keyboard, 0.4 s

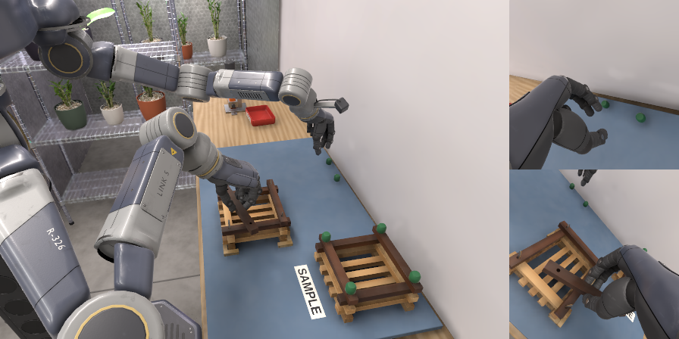R -46 448 504, 0 100 0, 90 0 44, 12, tips 15 33 124, 24 60 125, 6 60 125, -10 42 56, -22 41 51. L 178 477 770, 7 100 -5, -58 0 -82, 27, tips 15 -26 125, 24 -67 125, 6 -68 125, -10 -40 66, -21 -39 59. Base. Camera 586, -2 58 81, 100 3 0

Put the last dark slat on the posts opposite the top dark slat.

R> a29 f8 w46 e13 x12 L> d31 f34 w45 k3 q13 l4
